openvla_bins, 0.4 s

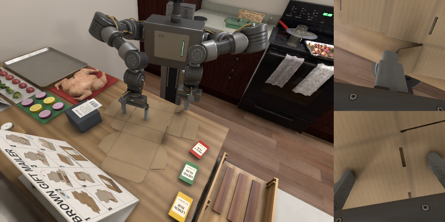R -165 20 847, -11 79 60, -95 -26 17, 110. L 102 -18 853, -5 70 71, -95 -25 18, 0. Base. Camera 642, 6 -70 -71

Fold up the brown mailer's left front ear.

128 128 128 128 128 128 255 89 117 135 128 128 128 1 128 128 128
